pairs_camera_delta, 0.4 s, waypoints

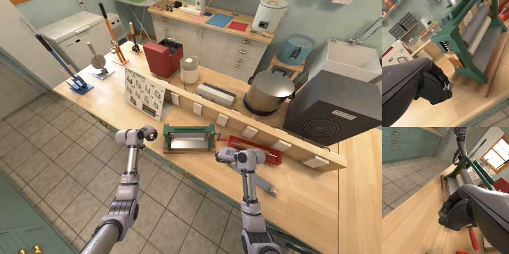R 180 203 762, -5 50 87, -90 -40 18, 9, tips 15 35 125, 22 59 125, 5 60 126, -12 42 56, -28 39 51. L -245 73 836, 4 48 87, -54 75 -39, 9, tips 15 -34 125, 21 -58 125, 5 -59 126, -12 -41 57, -27 -39 52. Base. Head 0 60. Camera 902, 0 -50 -87

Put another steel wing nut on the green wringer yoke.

R: position x=-13 y=-73 z=-52 rotation rx=-0.2 ry=-2.6 rz=-3.8 grip=-9 thumb thumb_x=+1 thumb_y=+15 thumb_z=-5 index index_x=+0 index_y=-6 index_z=-2 middle middle_x=+0 middle_y=-10 middle_z=-5 ring ring_x=+0 ring_y=+1 ring_z=+0 little little_x=+0 little_y=+0 little_z=+0 | L: position x=+13 y=-45 z=-65 rotation rx=-0.1 ry=+8.9 rz=+15.0 grip=-9 thumb thumb_x=+2 thumb_y=-16 thumb_z=-6 index index_x=+0 index_y=+6 index_z=-2 middle middle_x=+0 middle_y=+9 middle_z=-4 ring ring_x=+0 ring_y=-2 ring_z=-1 little little_x=+0 little_y=-1 little_z=-1 | base forward=+0 left=+0 turn_left=+0.0
